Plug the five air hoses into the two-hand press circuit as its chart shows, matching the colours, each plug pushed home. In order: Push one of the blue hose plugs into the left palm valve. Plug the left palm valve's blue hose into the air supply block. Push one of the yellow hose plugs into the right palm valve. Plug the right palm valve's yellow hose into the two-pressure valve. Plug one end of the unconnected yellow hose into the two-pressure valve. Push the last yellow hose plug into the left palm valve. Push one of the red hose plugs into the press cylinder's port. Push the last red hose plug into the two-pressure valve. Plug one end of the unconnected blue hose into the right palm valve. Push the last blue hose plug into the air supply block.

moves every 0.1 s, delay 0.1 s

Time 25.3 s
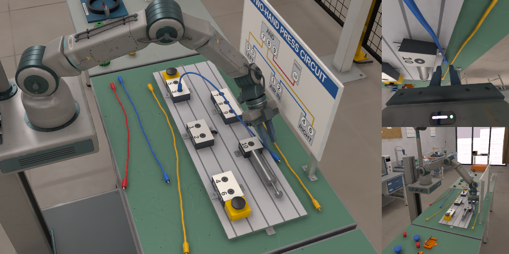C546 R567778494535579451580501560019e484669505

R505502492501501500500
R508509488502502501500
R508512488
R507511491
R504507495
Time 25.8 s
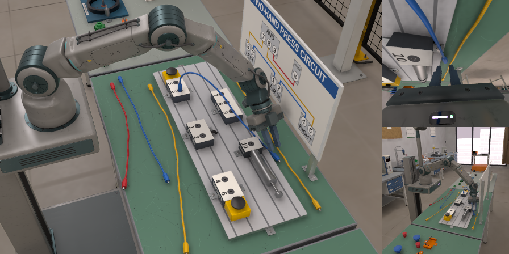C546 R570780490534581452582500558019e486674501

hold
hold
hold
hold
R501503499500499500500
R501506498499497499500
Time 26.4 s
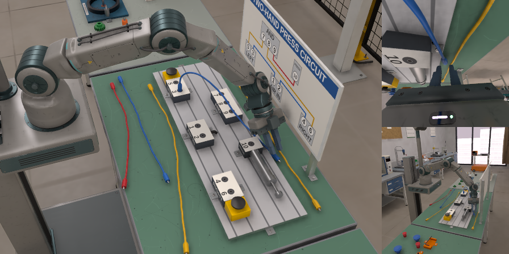C546 R571781489534581452581500558019e486675501

R501508498498496499500
R501507501498497499497
R503504503499498499500
R506502504
R506501504
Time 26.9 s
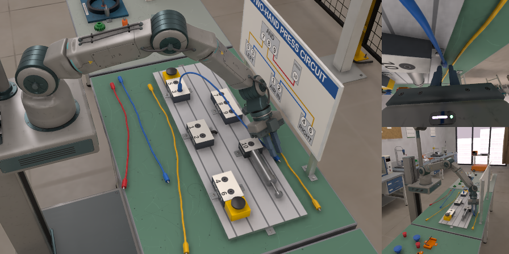C546 R572784489538579452579500562016e487677503

R505501504
R503503502
R501506501
R500507500
R500506500
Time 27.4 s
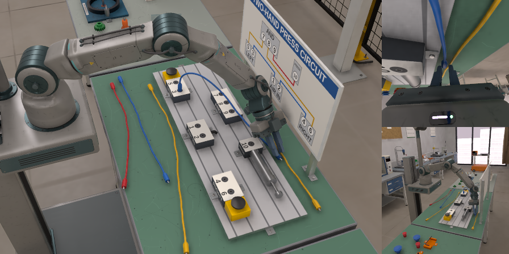C546 R573786491538579452578500562016e487680503

hold
hold
hold
R500500500500500500484
hold
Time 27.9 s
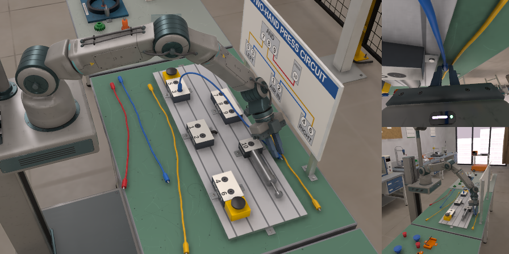C546 R573787491538579452578500562016e488680503

hold
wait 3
R498497501
R497494502500501500500
R494487502502502501500
R490480499504505503500
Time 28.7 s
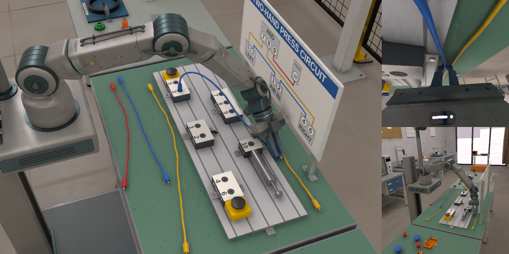C546 R573786491538579452579500561014e487678503

R487472493506508505500
R484468489509510506500
R483468487511512507500
R482469487512514507500
R482473490513515507500
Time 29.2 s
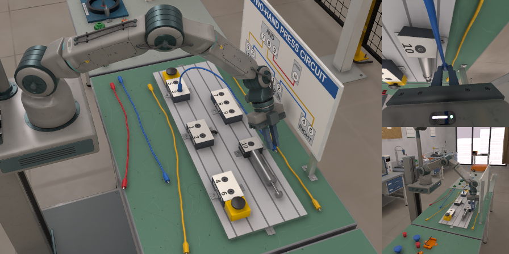C546 R565771487523588458588500548014e483665492

R482476493513515506500
R481480497513514505500
R480483501513514504500e489486477
R479485505513515504500e489487478
R478487507513515503500
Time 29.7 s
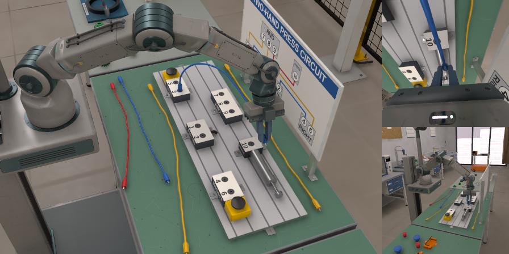C546 R556761485507597476597499525014e477658480

R478489510513515502500
R477491512514515502500
R477493513514515501500
R477495513514515500500
R477496516514515499500
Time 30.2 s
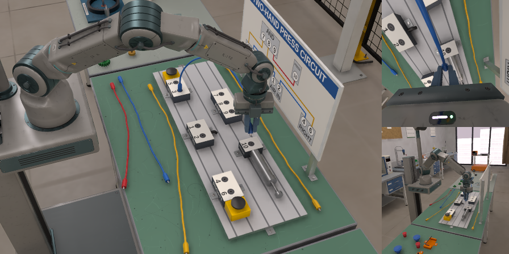C546 R546756490500600495600500501014e472652474

R477497517514515499500
R476499517513514498500
R476501517513514497500
R476502518513515497500
R476503518513515496500
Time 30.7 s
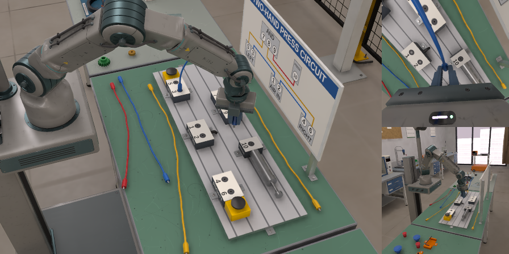C546 R533755499507598520596499473014e461643465

R476505518513515495500
R476506518513514495500
R476508517512514494500
R476509516512514493500
R476511515512515492500
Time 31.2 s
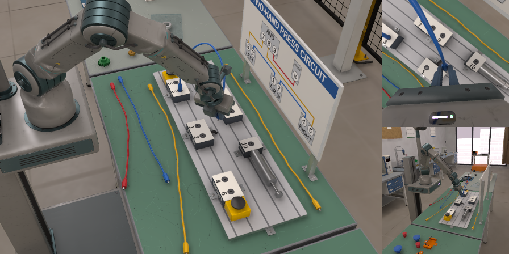C546 R523758507520591536587500451014e455640459

R477513514512515492500
R478515512511514492500
R479516511510513491500
R482516508509512491500
R486515505507511492500
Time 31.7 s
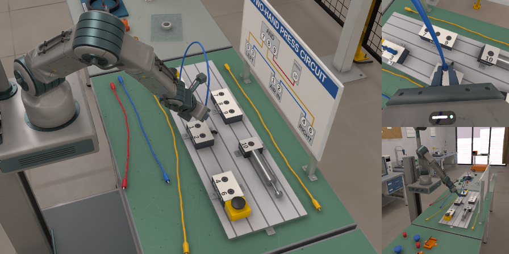C546 R510765514545577545571500429014e453648446

R492512503505508495500
R495508502503505497500
R498504501
hold
hold
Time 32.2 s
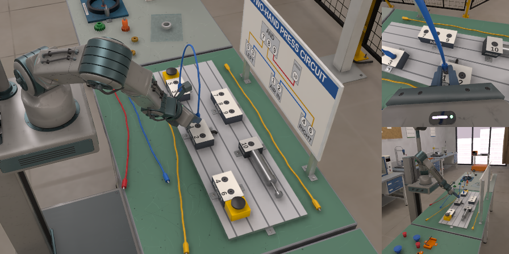C546 R507769515555571544563500422014e456655442

hold
R499502498501500499500
R499504498502500499500
R499506498502500499500
R500506499
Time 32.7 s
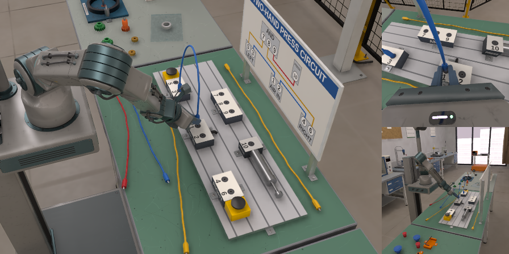C546 R506771515555570546563501422014e456658439

R500508500501500500500
R500507500
R501506501
R501504501
R499505500
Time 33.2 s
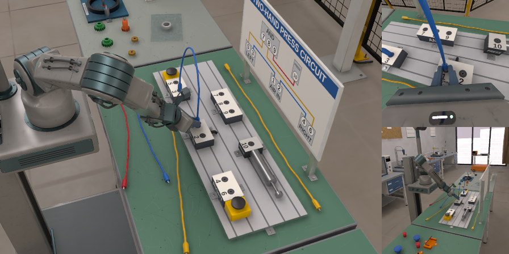C546 R507773515556569547563502422014e457662437

R498505498
R498505497
R500507498499500502500
R500511499498500503500
R499515499
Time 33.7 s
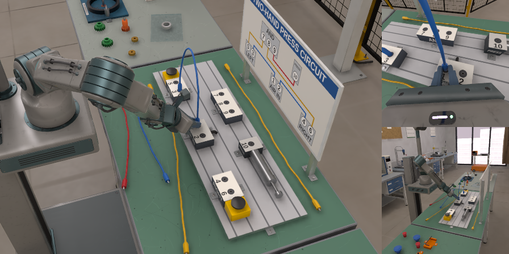C546 R507774515556568547564501423013e457663436

R499515499497501503500
hold
hold
hold
R499507499499500503500
R499504500500500502500
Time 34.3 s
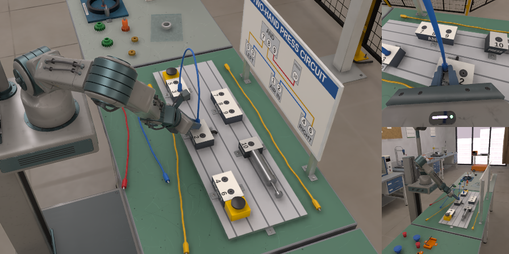C546 R507775515556568546563501422013e458664437

R499501500
R499499500
hold
hold
hold
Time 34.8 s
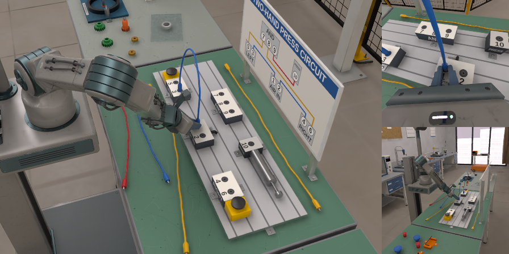C546 R507775515555569546563501422013e458663438

hold
R499499499500500500518
hold
R498498498
R496497496
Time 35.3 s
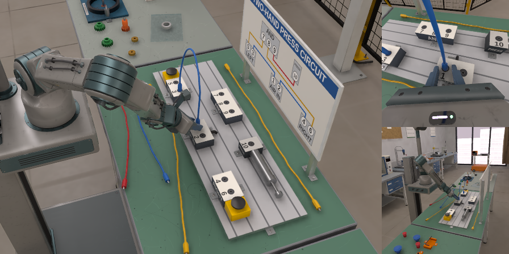C546 R506775515555569546563501422031e457663438

R493494490499498501500
R492491484498495503500
R496488479496491504500
R501488476494487506513
R507489473492484507500
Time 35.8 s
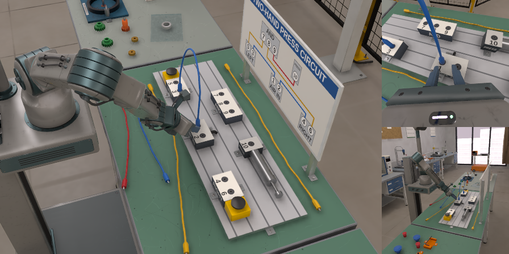C546 R504770507546574548571501430045e448655435

R512490471492483507500
R516490470491483506500
R517491470491483506500
R518491471490483506500
R519492472489483506500
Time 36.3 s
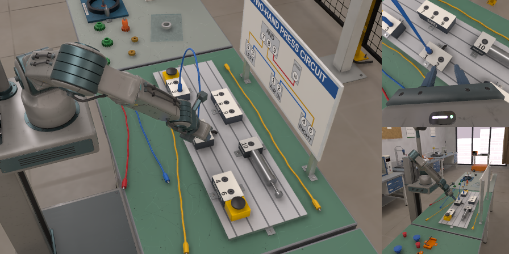C546 R512766492524586546588501453044e444652433

R521492472489483505500
R522493472489484504500
R522493471489484503500
R523493471488484503500
R524494472487484502500
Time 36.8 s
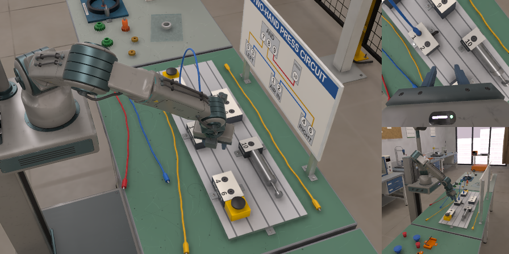C546 R522762477506594533598501480044e450654437

R525495473487484502500
R525495474487484501500
R526496474487484500500
R527497474487484499500
R528498475487484498500
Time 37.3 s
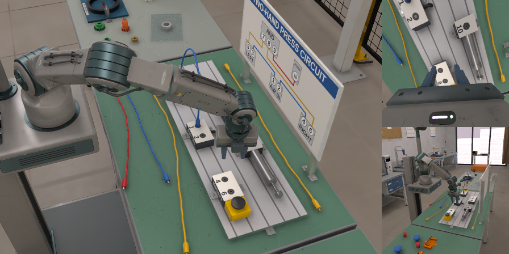C546 R534760465498599514600501506044e458657442

R528499477487484498500
R529499478487485497500
R530500479487485496500
R531501480487485495500
R531503482487485494500
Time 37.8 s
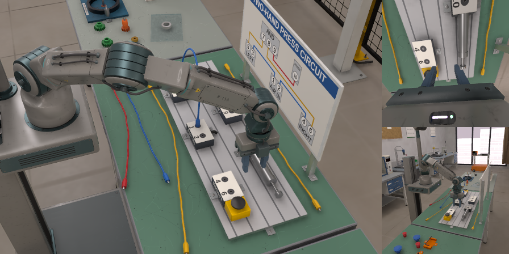C546 R550760453503599489594501535044e468663450

R532505484487485494500
R533506486487485493500
R534508488487485492500
R534510490488485491500
R534512492488486491500
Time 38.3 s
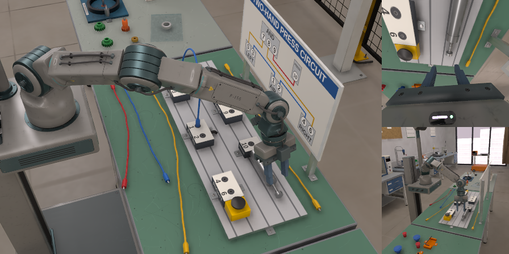C546 R566763446520594471582500558044e475670456

R535515495489486490500
R535517498489486490500
R534520500490486489500e513522511
R532522503490487489500e512523512
R526522504492489490500
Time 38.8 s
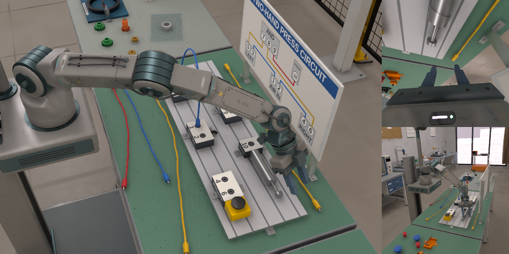C546 R583772445543582462565501576044e481680462

R520520505494491492500
R512514504496494494500
R507509503498496496500
hold
hold
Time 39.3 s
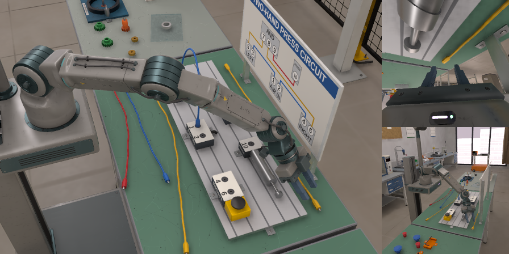C546 R589779447554575462557500582044e484685466

hold
R504502498
R509506496
R515512493500499500500
R517516492
R513518493500499500500
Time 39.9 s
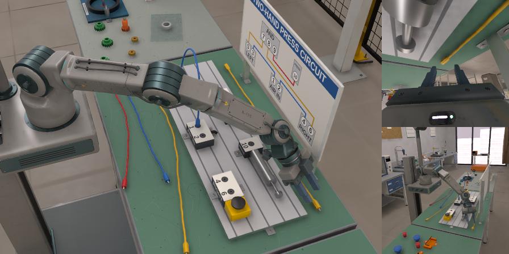C546 R594782445554575463557500582044e485695466

R507518496
R503514498
R501510500
hold
hold
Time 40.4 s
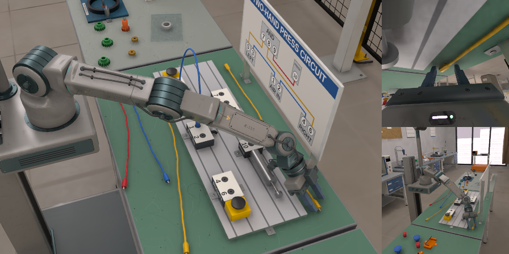C546 R596789443554575463556500583044e486703467

R500501500500500500460
R500501500500500500460
R500501500500500500460
hold
hold
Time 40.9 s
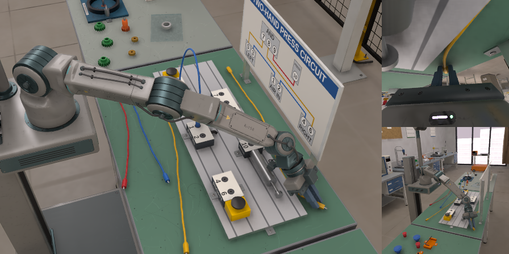C546 R596788443554575463556500583014e486703467

hold
R499499501
R496496501500501501500
R491489502501503502500
R486482502502506503500
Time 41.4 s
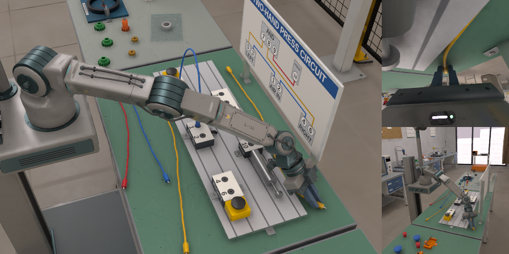C546 R595788443554576462557500582014e486701467

R482477500504510505500
R479476497506514506500
R479477496507516507500
R480479497508517507500
R483482499508518507500
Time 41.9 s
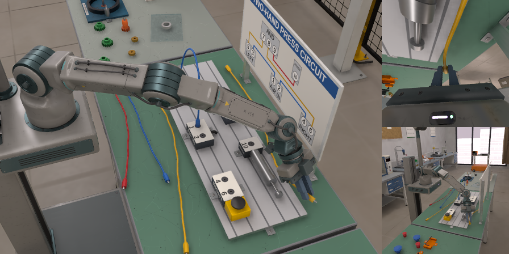C546 R585776443536584460575499566014e484688465

R484482500508518507500
R484485501509518506500
R485486503509518506500
R486487503510518505500
R486488506510517504500
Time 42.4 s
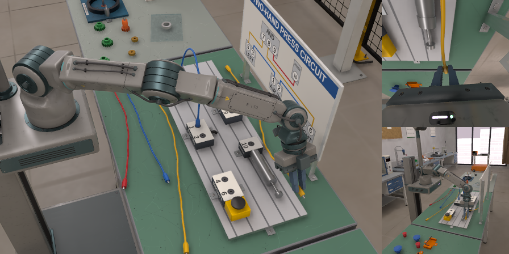C546 R578768443515593465592500540014e484688466

R485489506510517503500
R486489506510517503500e498501494
R486490507511518503500
R486492507511518502500
R486492508511517501500
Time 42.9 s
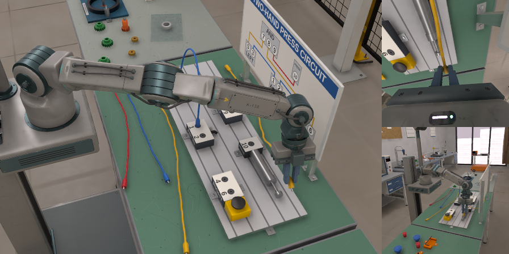C546 R571763446502598480600500510014e483686463

R486493508511517501500
R487494508511517500500
R486494508511517499500
R486494508511517498500
R486495507511517498500
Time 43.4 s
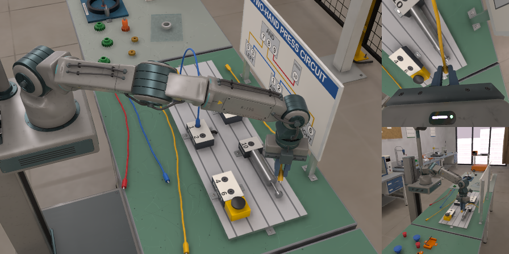C546 R564760450500600496599500483014e479682457

R486497507511518497500
R486497507511517496500
R485497507511517496500
R486497506511517495500
R486499505510517495500
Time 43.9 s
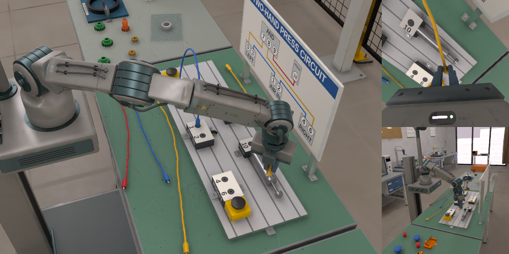C546 R557759454509598516588500452014e468671445

R485499504510517494500e474485477
R485500503509517493500e473486478
R485501502509517492500
R485501502509517492500
R484502501508517492500
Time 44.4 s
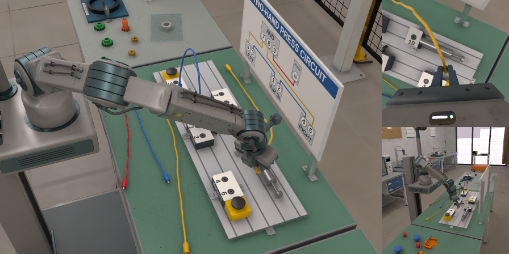C546 R550759456527593526569499428014e455663435

R484503499508517491500
R484504498507517491500
R484505496507517490500
R484505495506516490500
R483507494505516489500
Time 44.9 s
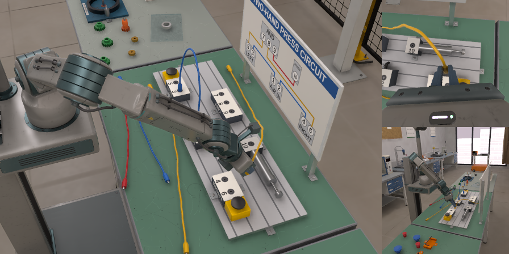C546 R542761454549583525545500411014e444656430

R483508492504517489500
R484510491504517489500
R485510490504516489500
R487511489503515489500
R489511490502513491500
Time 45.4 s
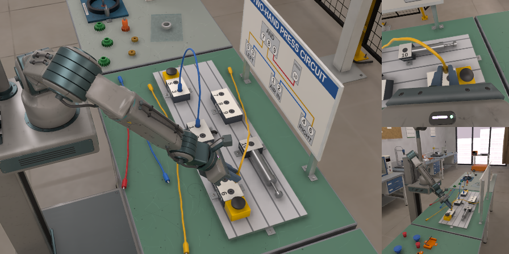C546 R534765450569571513519500402014e440653430

R492509493501510493500
R495507495500506496500
R498503498500503498500
hold
hold
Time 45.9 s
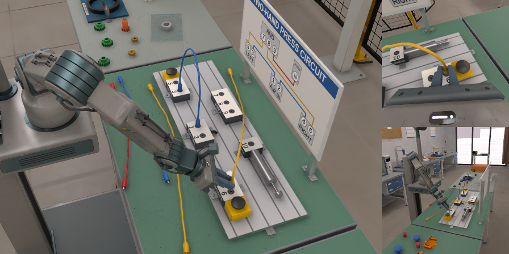C546 R532768448575566507508500400014e441655430

hold
R498499500
R497499500501500500500
R497502500
R499505500
R500507500
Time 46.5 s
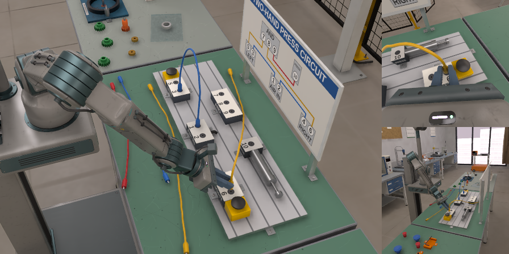C546 R531769448575566507509501400014e441655429

R501507501
R501507501
R502505501
R499505500
R496506499
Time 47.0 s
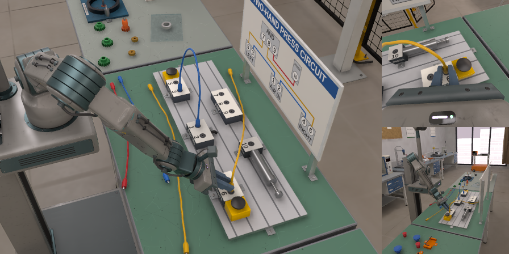C546 R531771448576565507508501400014e442657428

R497507499
R498509499
R499513500501500503500
R499517501500500504500
R499516501
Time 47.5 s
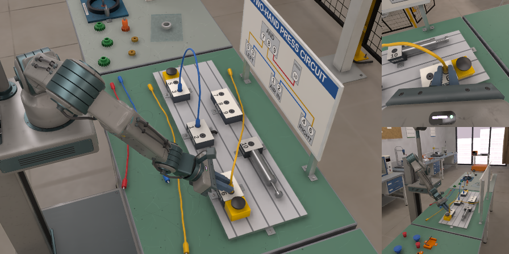C546 R531773447576565507509501400014e443660427

R499513501
hold
hold
R498508501501500503500
R499504501501500502500
R499501501
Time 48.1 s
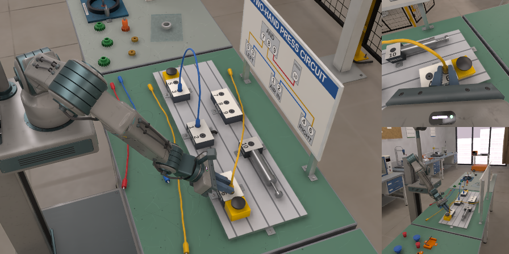C546 R531773447576564507508501400013e443660427

R499498501
hold
hold
hold
R499498501501500500518
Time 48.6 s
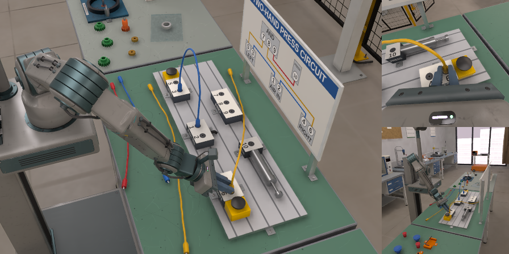C546 R531773447575566507508501400013e443659428

R499499500
R496498500
R493495501500500500500
R487489503500502502500
R485482506500505504500
R487476513500508506500
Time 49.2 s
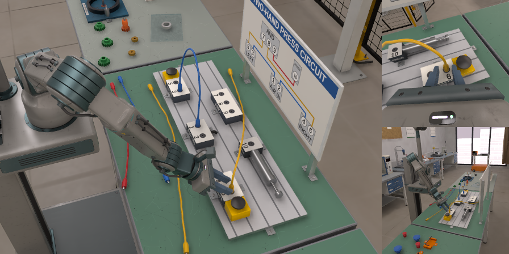C546 R528770448574567506506502400031e442653431

R490472520500511509513
R494470526500514512500
R498470530501516513500
R500474530502515511500
R500478527502513510500
